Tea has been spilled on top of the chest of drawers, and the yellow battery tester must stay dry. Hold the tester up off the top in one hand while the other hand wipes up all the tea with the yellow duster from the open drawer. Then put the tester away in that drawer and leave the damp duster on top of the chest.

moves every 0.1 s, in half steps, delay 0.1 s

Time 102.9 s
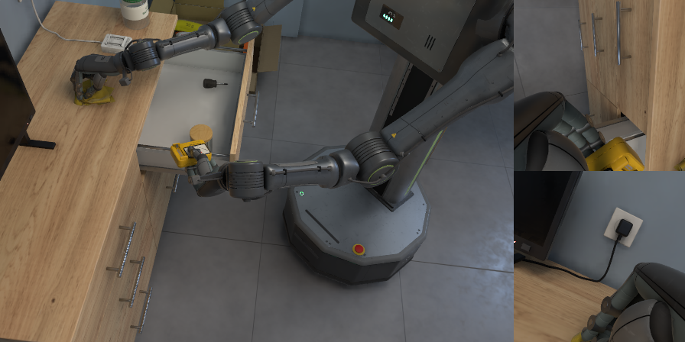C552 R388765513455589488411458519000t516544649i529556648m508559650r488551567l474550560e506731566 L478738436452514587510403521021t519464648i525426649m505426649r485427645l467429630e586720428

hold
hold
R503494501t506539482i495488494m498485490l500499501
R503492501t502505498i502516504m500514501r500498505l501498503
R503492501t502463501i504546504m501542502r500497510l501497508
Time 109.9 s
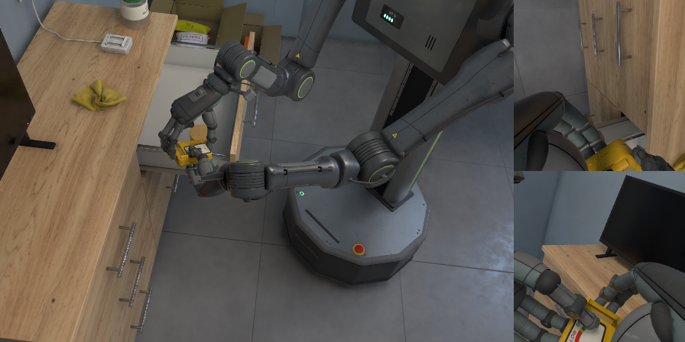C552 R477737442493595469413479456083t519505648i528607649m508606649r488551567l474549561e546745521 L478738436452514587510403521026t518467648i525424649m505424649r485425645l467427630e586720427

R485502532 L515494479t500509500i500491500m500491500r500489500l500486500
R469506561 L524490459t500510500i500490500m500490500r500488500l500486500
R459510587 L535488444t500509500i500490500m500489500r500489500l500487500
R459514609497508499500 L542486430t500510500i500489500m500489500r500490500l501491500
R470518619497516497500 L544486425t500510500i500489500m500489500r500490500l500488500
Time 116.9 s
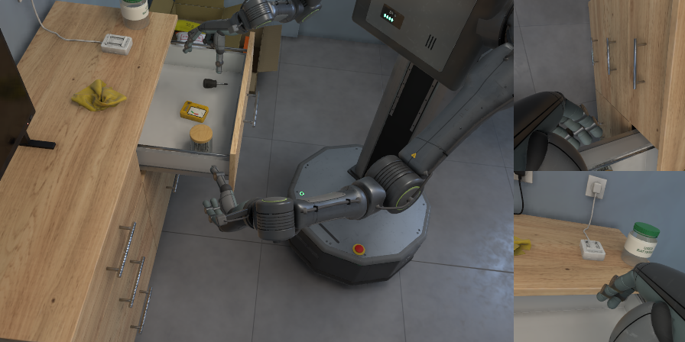C552 R477757552472593478419489558112t518491648i529621649m507621649r488548578l474547571e558743615 L492734410452514587510403521090t518498648i525390649m505391649r485390645l467388628e596719409

hold
hold
hold
hold
hold
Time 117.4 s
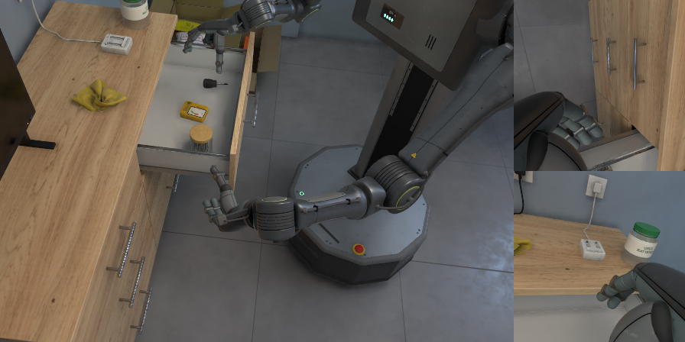C552 R477757552472593478419490558112t518491648i529621649m507621649r488548578l474547571e558743615 L492734410452514587510403521090t518498648i525390649m505391649r485390645l467388628e596719409

hold
hold
hold
hold
hold
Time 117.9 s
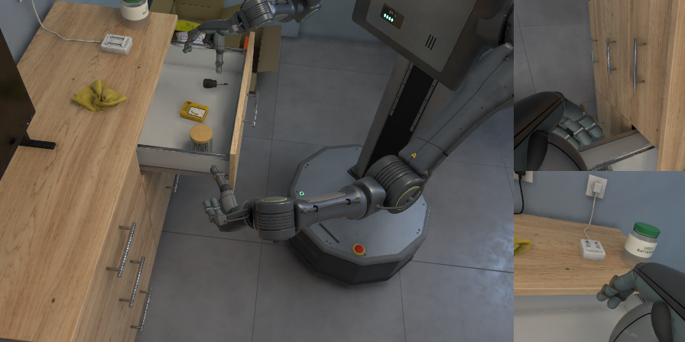C552 R477757552472593478419490558112t518491648i529621649m507621649r488548578l474547571e558743615 L492734410452514587510403521090t518498648i525390649m505391649r485390645l467388628e596719409

hold
hold
hold
hold
hold
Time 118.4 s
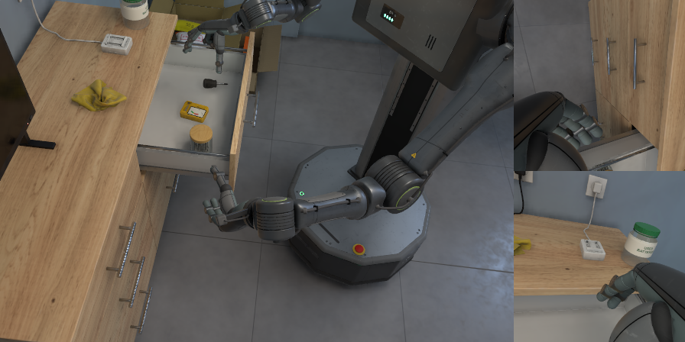C552 R477757552472593478419490558112t518491648i529621649m507621649r488548578l474547571e558743615 L492734410452514587510403521090t518498648i525390649m505391649r485390645l467388628e596719409

done
